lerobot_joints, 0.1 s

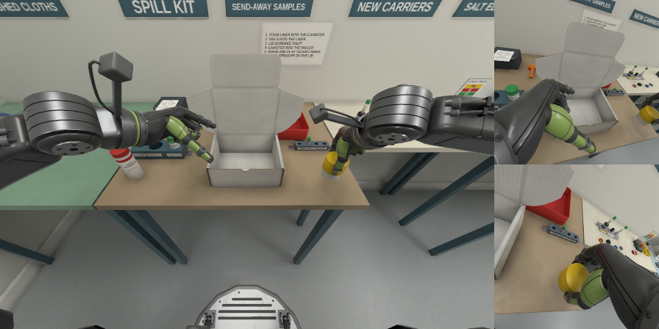R joints 120 59 -104 131 72 -90 91, 422 -237 938, 0 -1 -100, 93 -36 0, 49, tips 14 13 124, 24 77 125, 6 78 125, -10 43 56, -22 41 51. L joints 83 63 -59 136 72 -60 101, 408 84 1022, 6 -76 -64, -100 -8 0, 72, tips 15 12 123, 16 -106 124, 6 -43 74, -10 -40 66, -22 -39 59. Torso joints 288. Base. Head 0 46. Camera 101 0 1258, 69 0 -72, 0 -100 0
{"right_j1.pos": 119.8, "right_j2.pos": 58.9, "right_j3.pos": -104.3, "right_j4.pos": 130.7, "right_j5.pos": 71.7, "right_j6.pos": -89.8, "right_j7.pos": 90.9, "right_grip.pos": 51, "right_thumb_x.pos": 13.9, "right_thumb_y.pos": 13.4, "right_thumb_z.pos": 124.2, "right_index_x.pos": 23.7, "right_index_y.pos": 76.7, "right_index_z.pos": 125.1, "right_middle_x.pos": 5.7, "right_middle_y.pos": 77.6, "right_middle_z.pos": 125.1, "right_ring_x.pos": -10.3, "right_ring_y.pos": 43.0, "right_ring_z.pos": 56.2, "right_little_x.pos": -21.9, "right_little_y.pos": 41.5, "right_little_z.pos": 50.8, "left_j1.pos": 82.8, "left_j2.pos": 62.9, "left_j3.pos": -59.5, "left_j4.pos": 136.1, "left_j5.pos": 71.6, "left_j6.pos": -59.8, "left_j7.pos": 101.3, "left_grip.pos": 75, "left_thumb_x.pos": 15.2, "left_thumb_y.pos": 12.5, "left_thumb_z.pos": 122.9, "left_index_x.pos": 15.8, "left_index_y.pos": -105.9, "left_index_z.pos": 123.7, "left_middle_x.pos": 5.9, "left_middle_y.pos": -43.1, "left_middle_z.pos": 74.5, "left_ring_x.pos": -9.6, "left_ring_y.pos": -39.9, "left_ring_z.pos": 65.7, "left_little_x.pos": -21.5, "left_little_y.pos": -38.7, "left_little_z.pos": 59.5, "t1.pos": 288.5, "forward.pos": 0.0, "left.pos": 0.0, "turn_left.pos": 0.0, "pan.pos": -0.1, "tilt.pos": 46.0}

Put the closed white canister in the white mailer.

{"right_j1.pos": 119.8, "right_j2.pos": 58.9, "right_j3.pos": -104.3, "right_j4.pos": 130.7, "right_j5.pos": 71.7, "right_j6.pos": -89.8, "right_j7.pos": 90.9, "right_grip.pos": 35, "right_thumb_x.pos": 17.2, "right_thumb_y.pos": 50.4, "right_thumb_z.pos": 114.2, "right_index_x.pos": 21.6, "right_index_y.pos": 58.5, "right_index_z.pos": 121.2, "right_middle_x.pos": 5.7, "right_middle_y.pos": 58.1, "right_middle_z.pos": 119.1, "right_ring_x.pos": -10.6, "right_ring_y.pos": 42.5, "right_ring_z.pos": 55.8, "right_little_x.pos": -21.5, "right_little_y.pos": 41.5, "right_little_z.pos": 50.7, "left_j1.pos": 82.8, "left_j2.pos": 62.9, "left_j3.pos": -59.5, "left_j4.pos": 136.1, "left_j5.pos": 71.5, "left_j6.pos": -59.8, "left_j7.pos": 101.3, "left_grip.pos": 75, "left_thumb_x.pos": 15.2, "left_thumb_y.pos": 11.7, "left_thumb_z.pos": 123.1, "left_index_x.pos": 15.7, "left_index_y.pos": -105.4, "left_index_z.pos": 124.0, "left_middle_x.pos": 6.0, "left_middle_y.pos": -43.9, "left_middle_z.pos": 74.9, "left_ring_x.pos": -9.8, "left_ring_y.pos": -40.7, "left_ring_z.pos": 65.2, "left_little_x.pos": -21.3, "left_little_y.pos": -38.7, "left_little_z.pos": 59.6, "t1.pos": 288.5, "forward.pos": -9.1, "left.pos": 0.9, "turn_left.pos": 0.0, "pan.pos": -0.2, "tilt.pos": 46.0}
